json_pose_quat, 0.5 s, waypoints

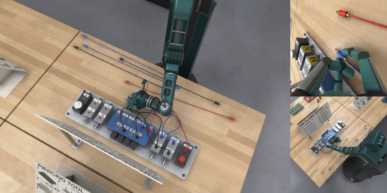R 491 -73 20, -2 -67 -74, 2 74 -67, 28, tips 0 29 107, 17 10 152, -16 9 152. Base. Camera 975 245 1233, -40 -19 -90, -46 89 2
{"arm": {"position": [0.491, -0.073, 0.020], "rotation": [0.006, -0.014, -0.934, 0.358], "gripper": 0.028, "thumb": [0.000, 0.029, 0.107], "index": [0.017, 0.010, 0.152], "middle": [-0.016, 0.009, 0.152]}, "base": [0.000, 0.000, 0.000]}

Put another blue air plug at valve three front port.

{"arm": {"position": [0.490, -0.074, 0.018], "rotation": [0.006, -0.014, -0.934, 0.357], "gripper": 0.021, "thumb": [0.000, 0.030, 0.106], "index": [0.008, 0.005, 0.152], "middle": [-0.008, 0.005, 0.152]}}
